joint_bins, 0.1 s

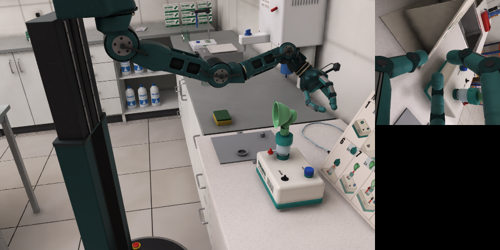R joints -20 59 46 -35 -67 132, 744 45 187, 33 -83 -46, -72 -53 44, 30, tips 0 -24 152, 20 11 152, -20 12 152. Torso joints 715. Base. Camera 418 -1030 682, -13 88 -46, 99 11 -7

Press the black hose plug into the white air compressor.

128 128 128 128 128 128 53 128 128 128 128 128 128 128 128 128 121 128 128 128
